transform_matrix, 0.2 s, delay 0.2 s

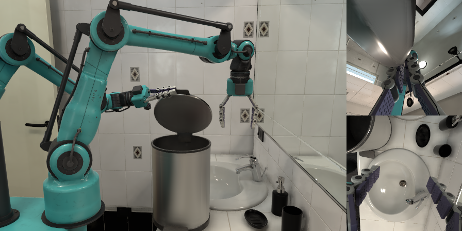R 296 -674 452, 10 -1 -99, -9 -100 0, 90. L 395 -433 560, -22 -96 18, 79 -6 61, 4. Camera -649 -529 659, 98 9 -18, 9 -100 -1
right matrix: 0.991 -0.091 0.102 0.296 -0.091 -0.996 -0.006 -0.674 0.102 -0.003 -0.995 0.452; gripper: 0.090
left matrix: 0.576 0.788 -0.219 0.395 -0.280 -0.062 -0.958 -0.433 -0.768 0.613 0.185 0.560; gripper: 0.004

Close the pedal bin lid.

right matrix: 0.990 -0.093 0.101 0.295 -0.092 -0.996 -0.013 -0.675 0.102 0.003 -0.995 0.452
left matrix: 0.814 0.511 -0.277 0.330 -0.297 -0.044 -0.954 -0.427 -0.499 0.859 0.116 0.488; gripper: 0.000
